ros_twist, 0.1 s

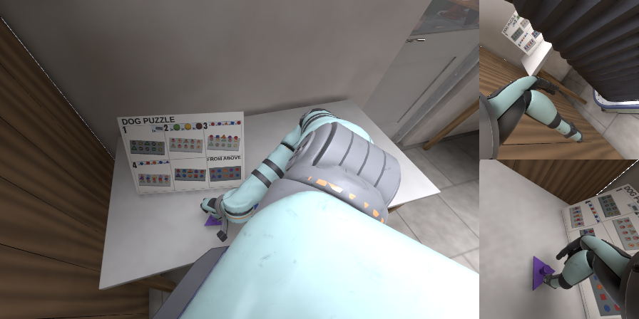R 258 -227 821, -1 0 -100, 100 3 -1, 24, tips 13 14 104, 13 64 105, 5 37 62. L 67 330 815, 0 0 -100, -62 79 0, 81, tips 13 10 103, 18 -89 104, 3 -90 105. Base. Head -55 52. Camera 48 -61 1476, 33 -50 -80, -82 -57 3

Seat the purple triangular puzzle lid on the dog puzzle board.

right_twist: {linear: {x: -0.003, y: 0.000, z: -0.045}, angular: {x: 0.00, y: 0.00, z: 0.00}}
right_gripper: {position: 0.022}
right_thumb: {thumb_x: 0.000, thumb_y: 0.025, thumb_z: 0.000}
right_index: {index_x: 0.000, index_y: -0.019, index_z: 0.000}
right_middle: {middle_x: 0.000, middle_y: 0.000, middle_z: 0.000}
left_twist: {linear: {x: 0.000, y: 0.000, z: 0.000}, angular: {x: 0.00, y: 0.00, z: 0.00}}
left_gripper: {position: 0.081}
left_thumb: {thumb_x: 0.000, thumb_y: 0.000, thumb_z: 0.000}
left_index: {index_x: 0.000, index_y: 0.000, index_z: 0.000}
left_middle: {middle_x: 0.000, middle_y: 0.000, middle_z: 0.000}
cmd_vel: {linear: {x: 0.000, y: 0.000}, angular: {z: 0.00}}
head: {pan: 0.00, tilt: 0.00}
